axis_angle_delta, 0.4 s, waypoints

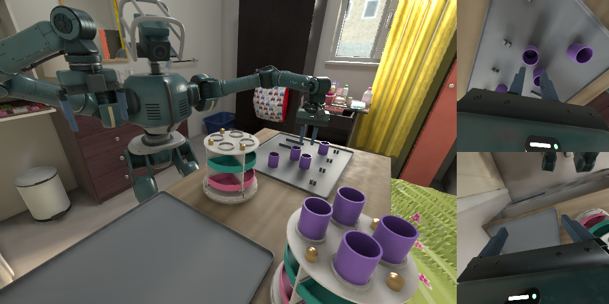R 370 -261 1068, 0 0 -100, -26 96 0, 110. L 547 395 915, 0 -1 -100, -81 -58 1, 30. Base. Camera 970 -287 1240, -72 52 -46, 57 82 2

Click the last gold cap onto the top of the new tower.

right position: 0.0 0.0 0.0
left position: -0.2 5.0 -5.4; rotation: 0.53 -0.84 0.07 0.4
base: 0.0 0.0 0.0
